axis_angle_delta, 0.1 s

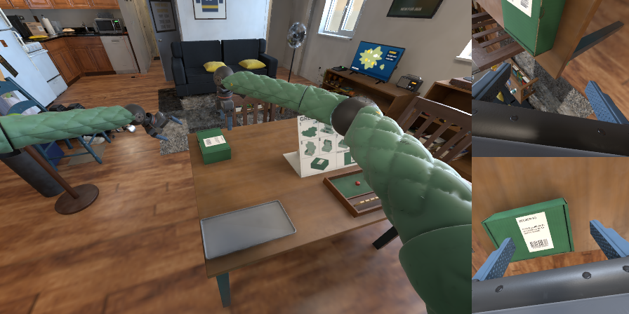R 916 50 214, 0 0 -100, -94 -33 0, 110. L 921 330 159, 55 -44 -71, -26 72 -65, 110. Base. Head 0 40. Camera 150 4 642, 76 0 -65, 0 -100 0

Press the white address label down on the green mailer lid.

right position: 0.0 0.0 -0.1; rotation: -0.64 0.76 -0.10 0.2
left position: 0.0 0.0 -0.1
base: 0.0 0.0 0.0
